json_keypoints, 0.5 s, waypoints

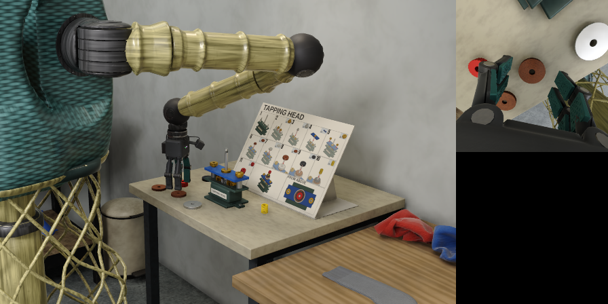R 468 -19 48, 0 0 -100, -89 -46 0, 70. Base. Camera -811 -1478 708, 69 67 -28, 70 -72 1
{"arm": {"points": [467.2, -19.1, 168.1, 507.8, 1.4, 48.2, 427.7, -40.3, 48.0]}, "base": [0.0, 0.0, 0.000]}

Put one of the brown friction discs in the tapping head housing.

{"arm": {"points": [467.7, -19.1, 139.2, 508.2, 1.5, 19.3, 428.1, -40.2, 19.1]}}
